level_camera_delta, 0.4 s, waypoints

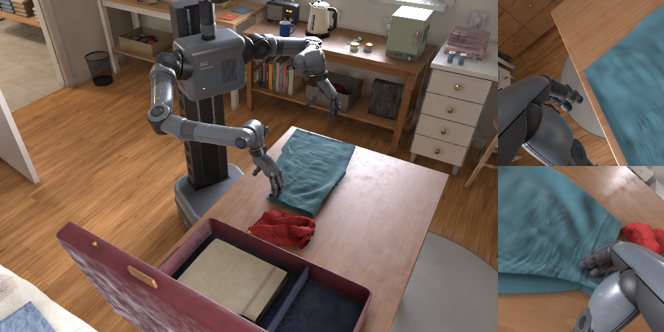R 51 1016 1193, -17 97 15, 75 22 -63, 96, tips 16 -13 122, 29 106 123, 6 107 125, -18 107 121. L 294 921 1560, -25 96 11, -87 -27 41, 96, tips 17 13 122, 29 -106 123, 6 -107 124, -18 -107 121. Base. Camera 1054, -1 62 79, 100 2 0

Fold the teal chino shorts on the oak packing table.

R458500526500500501500t500501500i500500500m500500499r500499500 L500500500t500500500i500500500m500501500r500501500 B500500500
